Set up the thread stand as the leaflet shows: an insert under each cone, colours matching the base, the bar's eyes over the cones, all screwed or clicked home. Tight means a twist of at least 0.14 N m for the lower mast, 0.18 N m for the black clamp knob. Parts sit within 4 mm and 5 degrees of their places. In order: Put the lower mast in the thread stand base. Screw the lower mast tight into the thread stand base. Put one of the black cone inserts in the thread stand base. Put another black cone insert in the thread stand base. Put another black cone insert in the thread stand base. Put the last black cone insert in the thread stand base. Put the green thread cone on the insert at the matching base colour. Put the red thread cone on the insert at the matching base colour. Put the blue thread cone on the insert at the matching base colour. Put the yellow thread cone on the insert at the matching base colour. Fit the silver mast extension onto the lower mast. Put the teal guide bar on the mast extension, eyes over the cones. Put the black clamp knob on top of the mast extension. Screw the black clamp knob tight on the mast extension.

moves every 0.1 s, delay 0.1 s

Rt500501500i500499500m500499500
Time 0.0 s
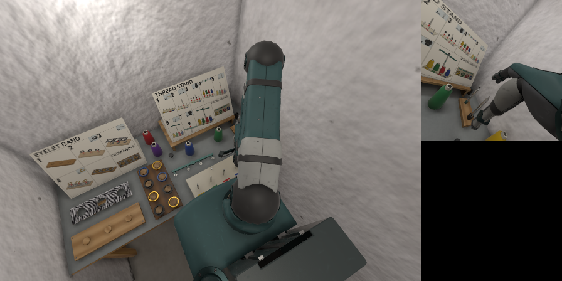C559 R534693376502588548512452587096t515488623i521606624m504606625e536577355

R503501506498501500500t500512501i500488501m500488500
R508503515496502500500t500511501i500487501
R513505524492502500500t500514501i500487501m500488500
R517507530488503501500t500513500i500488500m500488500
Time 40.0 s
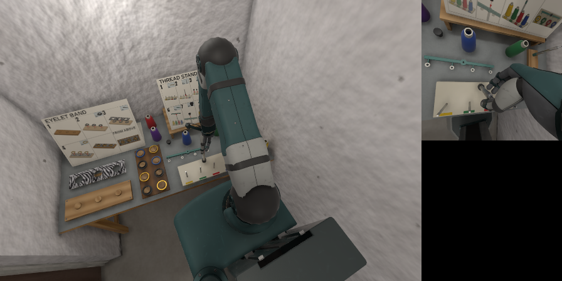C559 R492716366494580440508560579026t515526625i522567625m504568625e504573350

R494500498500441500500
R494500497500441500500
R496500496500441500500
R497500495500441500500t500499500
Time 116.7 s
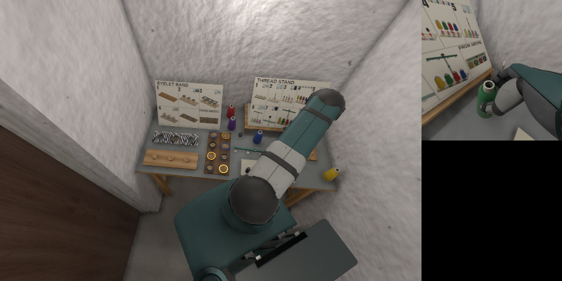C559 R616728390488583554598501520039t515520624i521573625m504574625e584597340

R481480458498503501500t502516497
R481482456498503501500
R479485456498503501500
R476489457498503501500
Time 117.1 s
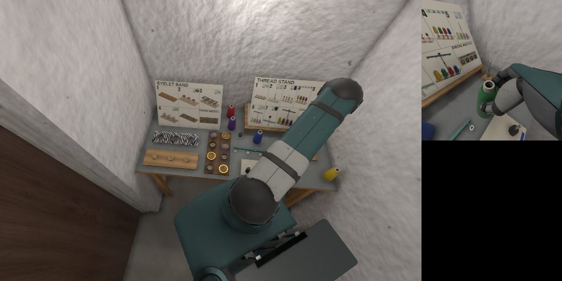C559 R608719371489585552599503516039t515520624i521573625m504574625e586587335

R469493460499501500500
R463497466500499499500
R459502476501496498500
R457505485501494498500
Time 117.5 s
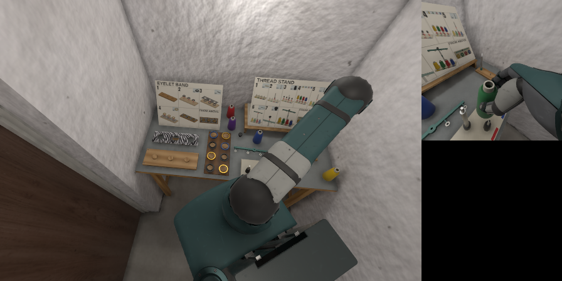C559 R594717354490585551599502515039t515520624i521573625m504574625e586589336

R461506493501493499500
R467505499500493500500
R475506503500494500500
R483506504500495500500
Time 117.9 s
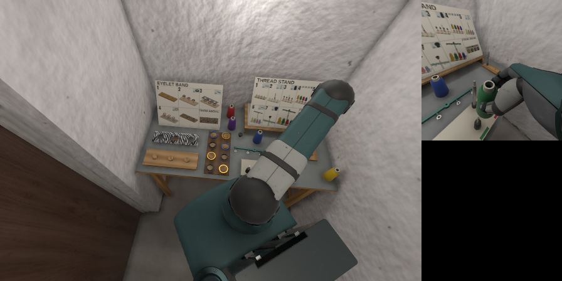C559 R579719351487585551597500526039t515520624i521573625m504574625e582596342

R492504503
R497501501
hold
hold
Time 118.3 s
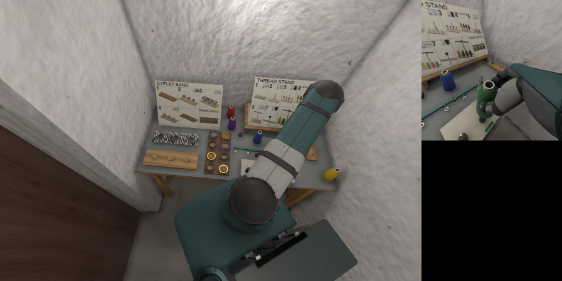C559 R576721352485585550596500529039t515520624i521573625m504574625e580597344

R499503500502501500500
R499506500503502501500
R499508500
R500510500501501500500
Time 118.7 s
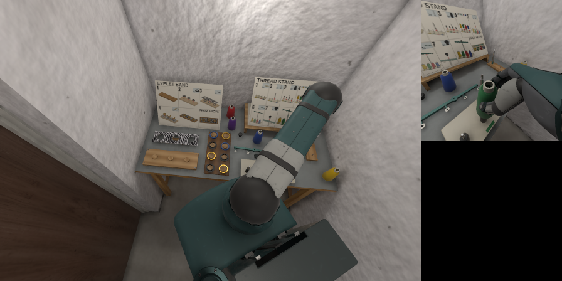C559 R575722352485584553596500527039t515520624i521573625m504574625e580601344

R500513500
R500516500
R500522500500500500500
R500527500
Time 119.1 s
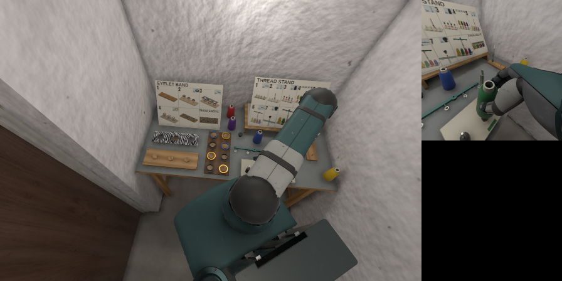C559 R575729352485583553596500527039t515520624i521573625m504574625e581609345

R500528499
R500524499
R500518499
R500512500
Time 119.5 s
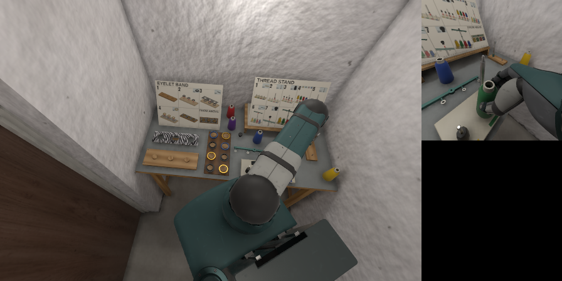C559 R575740352485583553596500527039t515520624i521573625m504574625e581620345

hold
R500501499
hold
hold
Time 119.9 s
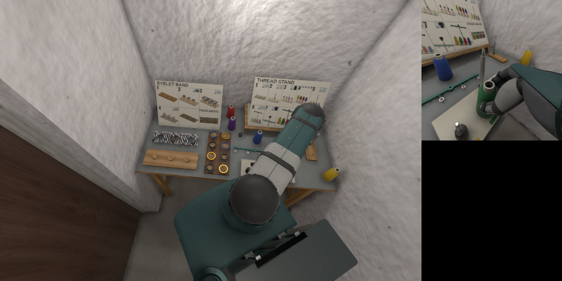C559 R575742352485583553596500527039t515520624i521573625m504574625e581621345

R500500500t502512498i499492499m501496499
Rt501504500i500497500m500499500
Rt500499500i500501500m500501500
Rt500497500i500503500m500503500
Rt500495500i500505500m500505500
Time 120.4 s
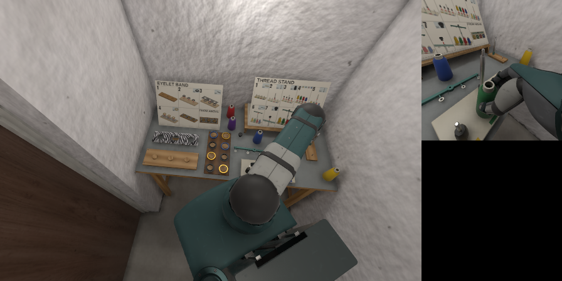C559 R575742352485583553596500527042t516517624i521575625m504575625e581621345

Rt499494500i500506500m500506500
Rt499496500m500504500
hold
hold
